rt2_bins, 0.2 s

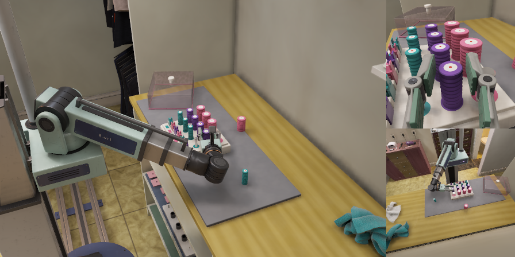R 549 -84 978, 26 97 0, 97 -26 0, 36. Base. Camera 67 -1230 1854, 29 77 -57, 93 -37 -3

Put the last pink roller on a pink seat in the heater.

0 137 133 149 110 134 134 159 128 128 128
